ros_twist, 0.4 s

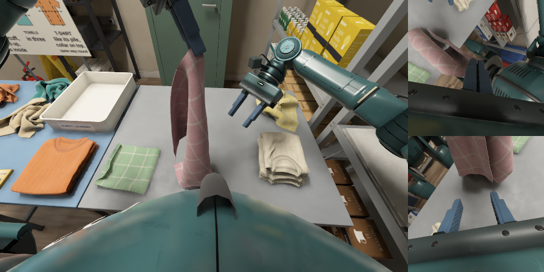R 462 -83 1000, -47 54 -70, 76 65 0, 50. L 386 31 1230, -33 -44 -83, -75 -41 52, 2. Base. Head 3 51. Camera 105 4 1350, 63 3 -78, 5 -100 0

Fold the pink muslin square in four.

right_twist: {linear: {x: 0.000, y: 0.000, z: 0.000}, angular: {x: 0.00, y: 0.00, z: 0.00}}
right_gripper: {position: 0.050}
left_twist: {linear: {x: 0.000, y: 0.000, z: 0.000}, angular: {x: 0.00, y: 0.00, z: 0.00}}
left_gripper: {position: 0.000}
cmd_vel: {linear: {x: 0.000, y: 0.000}, angular: {z: 0.000}}
head: {pan: 0.00, tilt: 0.00}
